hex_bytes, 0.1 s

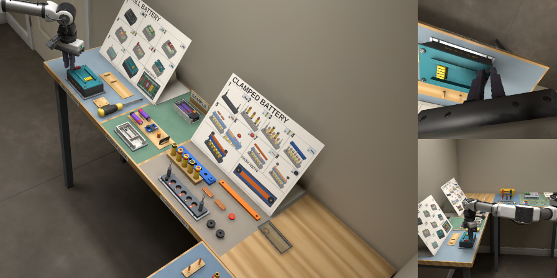R -381 1036 1396, 0 100 -1, -95 0 30, 13. Base. Camera 1111, 12 69 72, 99 -17 0

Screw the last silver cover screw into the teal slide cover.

8008008008047FD592E29800800800
